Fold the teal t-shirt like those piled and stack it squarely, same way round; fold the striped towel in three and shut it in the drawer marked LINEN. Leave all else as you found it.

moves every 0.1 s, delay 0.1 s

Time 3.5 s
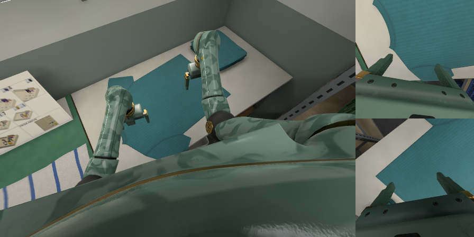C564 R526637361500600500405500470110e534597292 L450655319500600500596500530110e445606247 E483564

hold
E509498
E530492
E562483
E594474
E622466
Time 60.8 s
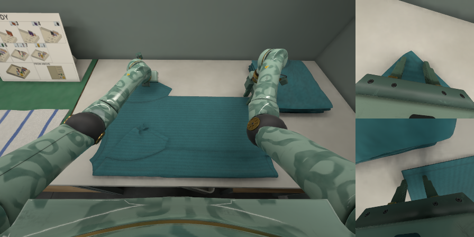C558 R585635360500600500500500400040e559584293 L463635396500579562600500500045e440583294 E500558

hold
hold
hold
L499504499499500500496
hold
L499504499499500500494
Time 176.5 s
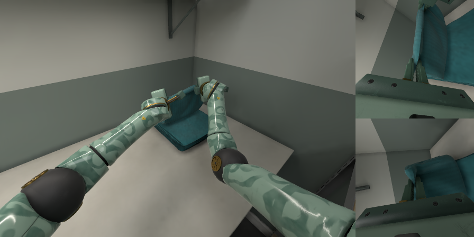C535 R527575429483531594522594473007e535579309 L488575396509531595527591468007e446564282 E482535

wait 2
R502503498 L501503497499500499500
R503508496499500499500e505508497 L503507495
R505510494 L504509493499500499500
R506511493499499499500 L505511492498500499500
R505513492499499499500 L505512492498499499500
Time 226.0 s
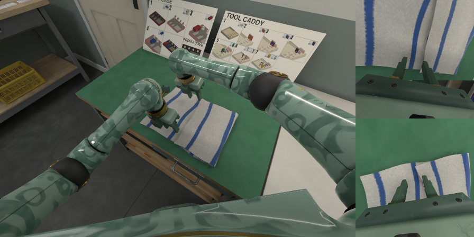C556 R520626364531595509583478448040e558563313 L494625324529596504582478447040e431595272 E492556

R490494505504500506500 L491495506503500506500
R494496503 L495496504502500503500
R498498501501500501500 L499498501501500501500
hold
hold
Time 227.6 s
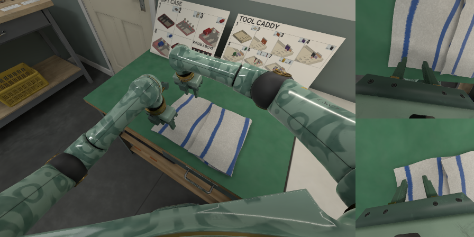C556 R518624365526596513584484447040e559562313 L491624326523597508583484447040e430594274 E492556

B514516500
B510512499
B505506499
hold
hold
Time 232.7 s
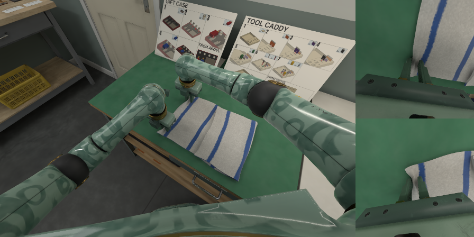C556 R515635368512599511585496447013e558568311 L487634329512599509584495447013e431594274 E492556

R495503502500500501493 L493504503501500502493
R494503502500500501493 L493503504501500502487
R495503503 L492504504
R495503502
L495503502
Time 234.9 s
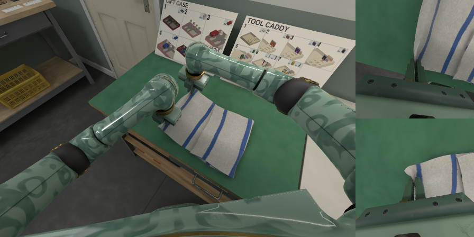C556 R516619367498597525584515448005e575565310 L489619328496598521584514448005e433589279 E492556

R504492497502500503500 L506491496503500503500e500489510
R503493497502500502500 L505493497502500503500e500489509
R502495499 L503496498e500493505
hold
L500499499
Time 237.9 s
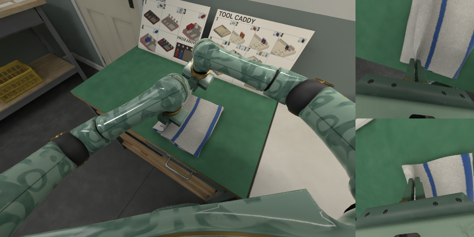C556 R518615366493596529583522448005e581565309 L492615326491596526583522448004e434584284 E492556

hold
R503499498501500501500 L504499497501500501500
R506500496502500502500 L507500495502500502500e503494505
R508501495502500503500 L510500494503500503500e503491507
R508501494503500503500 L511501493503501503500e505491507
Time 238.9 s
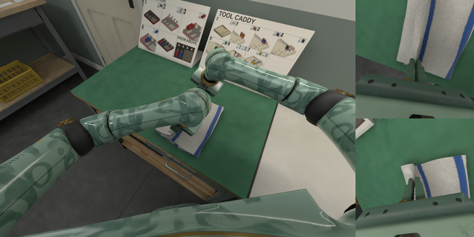C556 R525617361484592537580534450005e595568302 L501616320482592534580534450004e441577289 E492556

R510504494504500504500 L513504491504500504500e515487507
R510505493504500504500 L512504492504500504500e516490505
R510506493504500505500 L512505492504500505500e518496501
R510506494504500505500 L512506492503500505500e519498499
R510507494503500505500 L512506492503501505500e519494501
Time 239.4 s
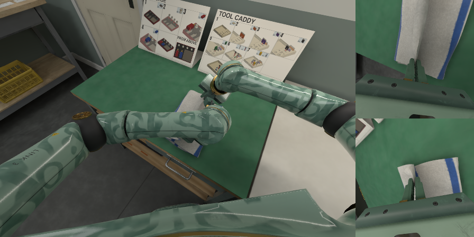C556 R531620357477587544576544452005e604571294 L508620315474588541576544453004e450573290 E492556

R509508494503500505500 L511507492503501505500e519490502
R508509495503500505500 L510508493503500505500e518494500
R507508495503500505500 L509508494503500504500
R507509495503500504500 L508509494503500504500
R507508496503500504500 L507508494502500504500
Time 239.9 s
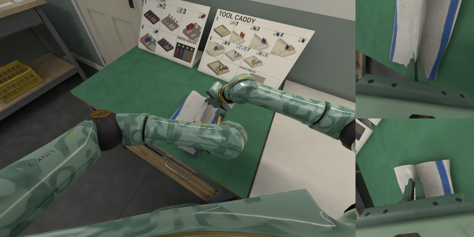C556 R535625355469582548572553455005e611572287 L514624312467583546571554455004e460571289 E492556

R506508496503500504500 L507508495502500504500
R505507496502500503500 L506507496502500503500
R504506497502499503500 L505505497502500502500
L502502498
hold
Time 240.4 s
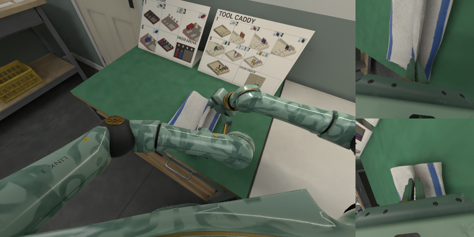C556 R538629353464578551569559457005e614573283 L516628310463579548569558457004e466573287 E492556

hold
R500500499
hold
hold
L500500499
hold
L501500499
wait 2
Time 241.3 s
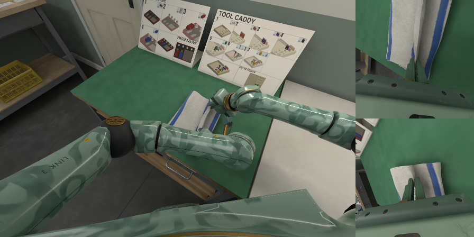C556 R538629353464578551569559457005e614573282 L517628310463579548569558457004e466573287 E492556

hold
R500498500500501500510 L499498500500500501512
R500496500499501499525 L499497500500500501526
R500495500 L500496499500500500500
R500496499499500498510 L501495499499500498510
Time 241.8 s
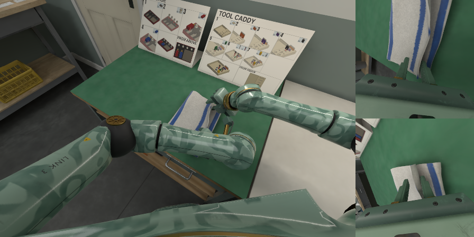C556 R538628353465579550569558456030e614573283 L517627310462579548568559457030e466572287 E492556

R501496499499500497500 L501496499499500497500
R501497498498500497500 L502497499498500497500
R503498497497500496500 L503498498498500497500
R505499497497500496500 L505499497498500496500
R507500496497500496500 L507500495497500495500
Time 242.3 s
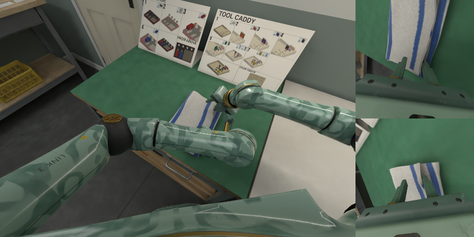C556 R539626352471583547572552454040e614571285 L518625309468583545572552455040e465572288 E492556

R509500494497500495500 L508501494496500494500
R511500493496500493500 L510501493496500493500
R512500492495500492500 L512500491495500493500
R513499491494500492500 L514498491495500492500
R514497490494500491500 L515497490494500491500
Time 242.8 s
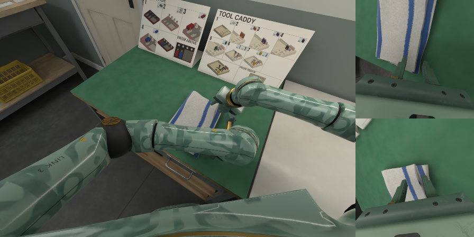C556 R545627348482590540578538451040e615568286 L525626305479590538578539451040e464574287 E492556

R514495490494501490500 L514496490494500490500
R513494491494501490500 L513494491494500490500
R511491493494500491500 L512491493495500491500
R510489494495500492500 L510489494495500492500
R507490495496500494500 L507490495496500494500
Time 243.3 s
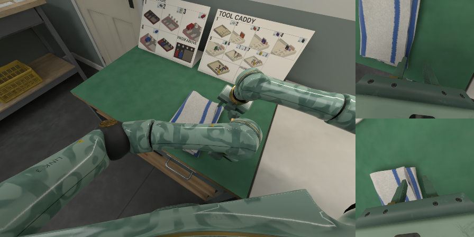C556 R552623344496595531583520448040e615565288 L531622301494596528583521448040e463575286 E492556

R504491496497500496500 L504491497497500496500
R502494498498500497500
L500498499500500499500
L500499499
hold
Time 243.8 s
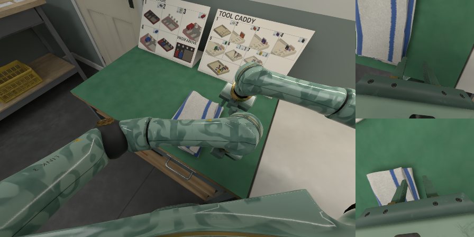C556 R554620343502596527584513447040e614563290 L533619300499597525584514448040e462575287 E492556

hold
B498498500
B494494500
B489490500
B485486501
B481482501
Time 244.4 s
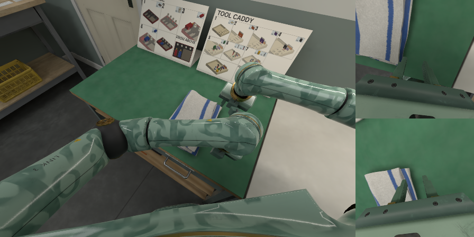C556 R554620343502596527584513447040e615563289 L533619300499597525584514448040e463575286 E492556

B478479501
B475476501
B472473501
B470471501
B468469501
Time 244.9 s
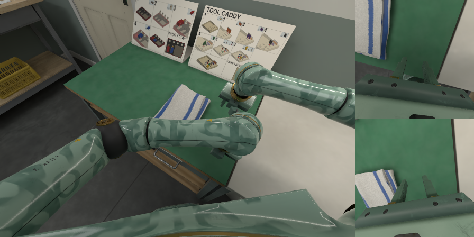C556 R554620343502596527584513447040e616563288 L533619300499597525584514448040e464575285 E492556

B467468501
B466468501
B466468501
B466468502
B468470502
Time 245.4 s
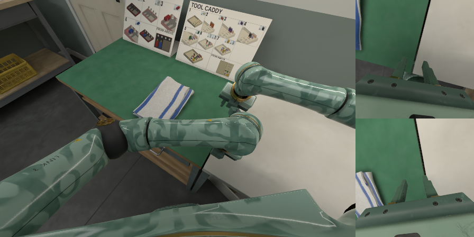C556 R554620343502596527584513447040e614563290 L533619300499597525584514448040e462575287 E492556

B470471501
B472473501
B474475501
B478479501
B482483500
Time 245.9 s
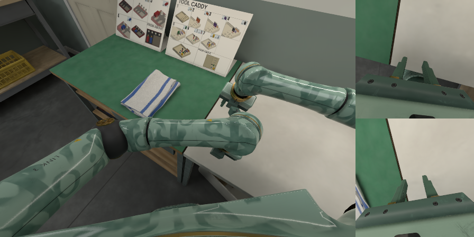C556 R554620343502596528584513447040e615563289 L533619300499597525584514448040e463575286 E492556

B485486500
B489489501
B494494500
hold
hold
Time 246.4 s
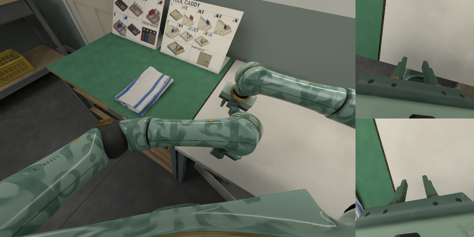C556 R553620343502596528584514447040e614563290 L533619300499597525584515448040e461575287 E492556

hold
hold
hold
hold
hold
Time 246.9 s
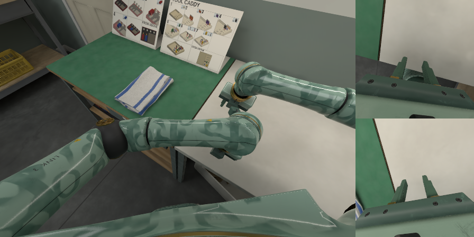C556 R554620343502596528584513447040e614563290 L533619300499597525584514448040e462575287 E492556

E512499
E539495
E571491
E596488
E602488
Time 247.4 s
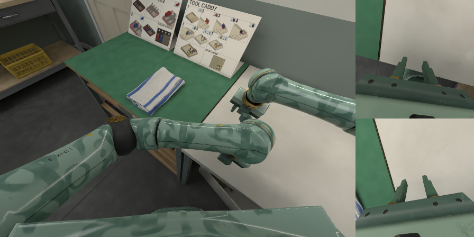C555 R574621331507596527573513432040e623563267 L545620292504597525573514433040e473575293 E503555

E587489
E555493
hold
hold
hold
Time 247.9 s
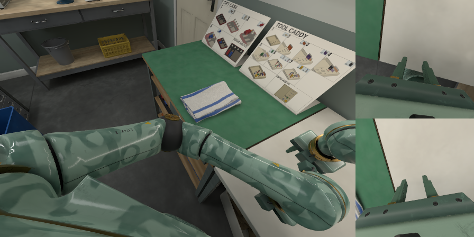C552 R604621298516596522544513411040e628564221 L564621272512597522544514411040e496576298 E524552

hold
hold
hold
L495499505499498498500
L490499510498495496500
L487499514497494496500
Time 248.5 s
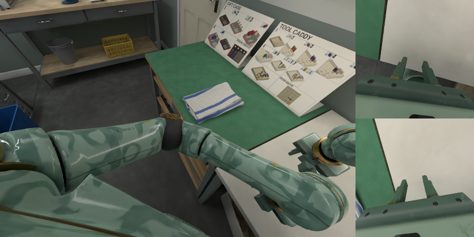C552 R604621297516596522543513411040e627564221 L562620274514597521546512412040e495577300 E524552

L487498515497494496500
L486498515497493495500
L484499516497493494500
L483499517497492494500
L483499518496492494500
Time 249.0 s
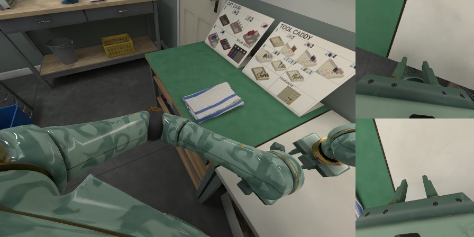C552 R604621297516596522543513411040e628564220 L554620282521596518558502418040e483579308 E524552

L483499519496491494500
L481499520496491494500
L480499521496491493500e464510507
L479499521496490493500
L479500521496490493500
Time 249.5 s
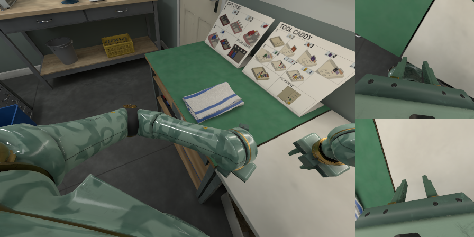C552 R604621297516596522543513411040e628564220 L543619294532594514571486431040e462584314 E524552

L478500522495490492500
L477499523495489492500
L477499523496489492500
L477500523496489491500
L476501523495489491500
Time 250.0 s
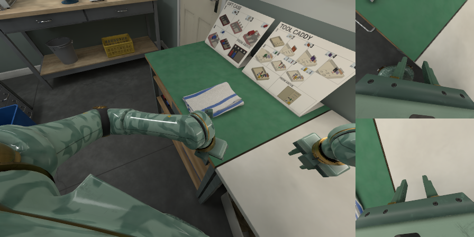C552 R604621297516596522543513411040e628564220 L531619307544589514580469449040e438586315 E524552

L473503524495488491500
L471506525495488491500
L469509526494488491500
L468511526494488491500
L469513525495488491500
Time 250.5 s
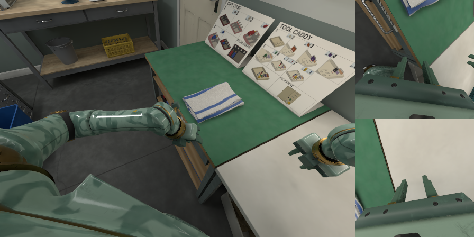C552 R604621297516596522543513411040e628564220 L514623321555582516582450473040e412584308 E524552

L470514525495488491500
L471515524495488491500
L473515522495488491500
L477516520495488491500
L481516519495489491500
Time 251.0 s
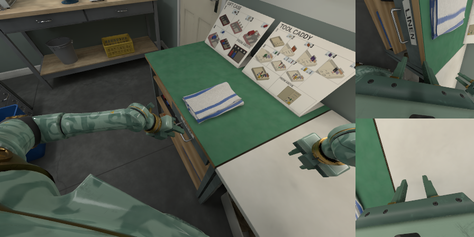C552 R604621297516596522543513411040e628564220 L499631334564574522576435497040e397579299 E524552

L485515516495489491500
L489514513496489492500
L493513511497491494500
L495513510498494496500
L497512509499496497500
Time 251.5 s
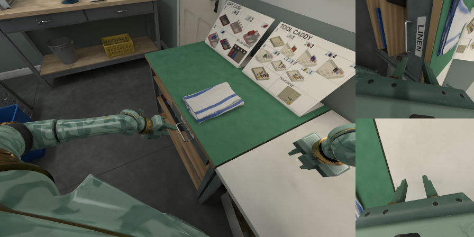C552 R604621297516596522543513411040e628564220 L494639341569567528566426514040e394580295 E524552

L497513508499497498497
L497513508498497498497
L498512507498497498497
L499512506499497498500
L500512506499497498500
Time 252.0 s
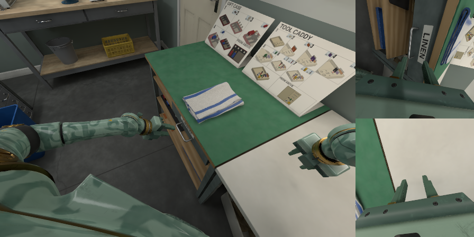C552 R604621297516596522543513411040e628564220 L493645345570565530562424519040e396582295 E524552

L501511505499497498500
L501510504499497498500
L502510503499497498500
L502510503499497498500
L503509502499498498500
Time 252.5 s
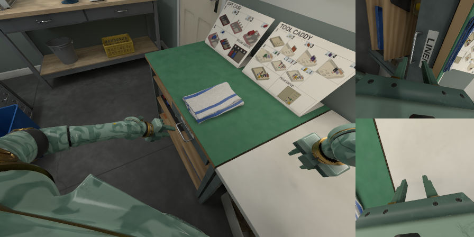C552 R604621297516596522543513411040e628564220 L493651348571562533558422524037e399586295 E524552

L503507502499498499500
L501504502
L500501500
hold
hold
L503503502
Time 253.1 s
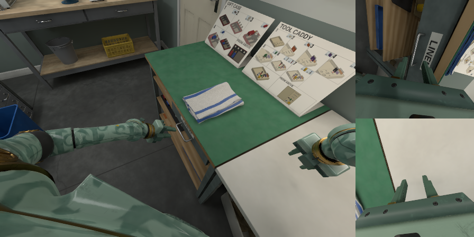C552 R604621297516596522543513411040e628564220 L494654349571562534556421526037e402588295 E524552

L505507505500500499497
L506509508
L508510509
L509511508
L509511508
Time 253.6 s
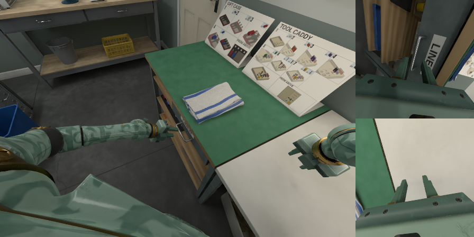C552 R604621297516596522543513411040e628564220 L498659352572561534555421526034e406589298 E524552

L510511507
L510511506501500500497
L511510505e516497514
L511509504500501500500e517493517
L511508503e518491518
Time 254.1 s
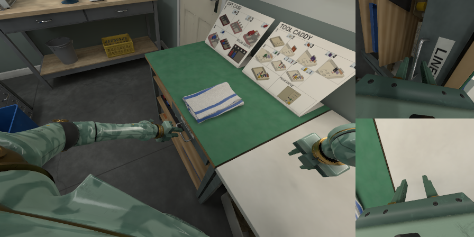C552 R604621297516596522543513411040e628564220 L504665356572561534555420526031e417588306 E524552

L508507504e518488520
L506505504e517487519
L504504503e516488516
L502502502e510492509
Le503497503
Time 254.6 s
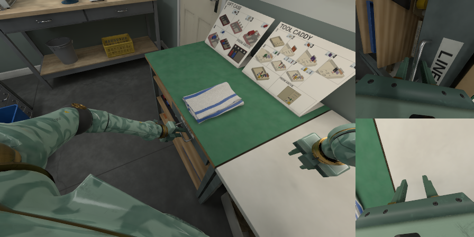C552 R604621297516596522543513411040e628564220 L508668358572561534555421526031e425582315 E524552

hold
L500500500500500501469
hold
L500499499500500500500
L499500499
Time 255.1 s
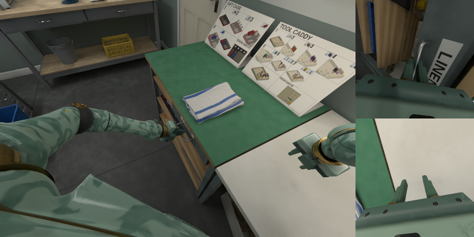C552 R604621297516596522543513411040e628564220 L508668358572561534555421526010e425583315 E524552

hold
hold
hold
L497500498
L495500497
L493500496
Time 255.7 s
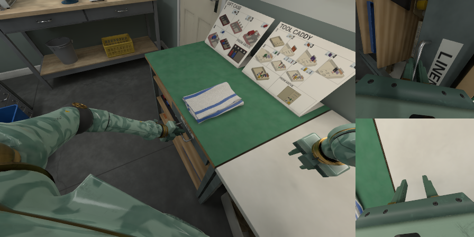C552 R604621297516596522543513411040e627564220 L507668358572561534555421526010e424583314 E524552

L492500496
L492500496
L493500496
L493500496
L493500496
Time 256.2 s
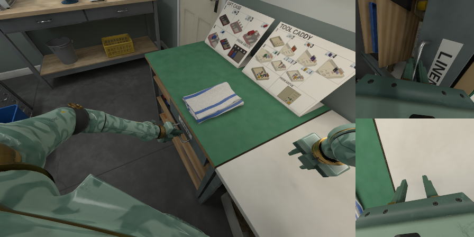C552 R604621297516596522543513411040e628564220 L505668357572561534555421526010e422582314 E524552

L494500497
hold
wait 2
L498500498
Le495507492
Le493510489
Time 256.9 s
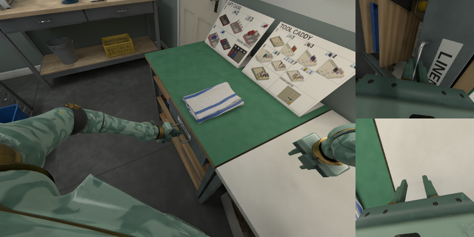C552 R604621297516596522543513411040e628564220 L503668356572561534555421526010e420583312 E524552

hold
Le497505494
hold
hold
hold
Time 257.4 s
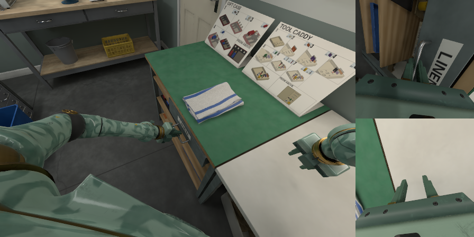C552 R604622297516596522543513411040e628564220 L503668356572561534555421526010e419585310 E524552

L497500498
L493500496
L489500494
L486500493
L485500492
L483500492
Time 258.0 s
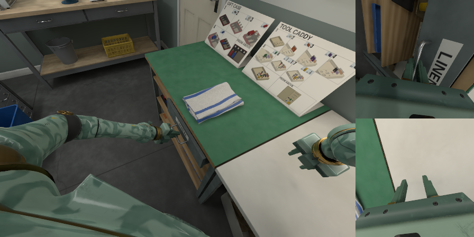C552 R604622297516596522543513411040e628564220 L499668354572561534555421526010e415585308 E524552

L482500491
L481500490
L480500490
L479500489
L478500489
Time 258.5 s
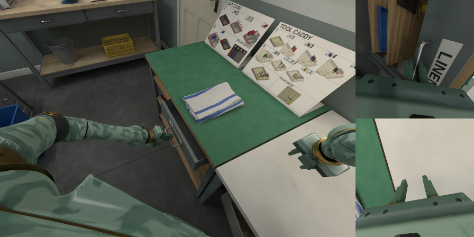C552 R604622297516596522543513411040e628564220 L490668350572561534555421526010e407582306 E524552

L478500489
L478500489
L478500489
L477500489
L478500489
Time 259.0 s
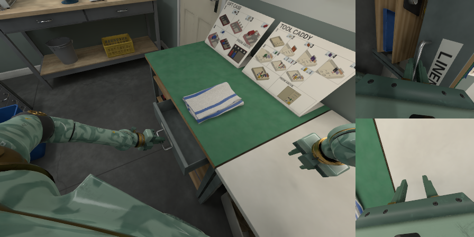C552 R604622297516596522543513411040e628564220 L479668345572561534555421526010e400578303 E524552

L478500489
L479500489
L479500489
L480500490
L482500490
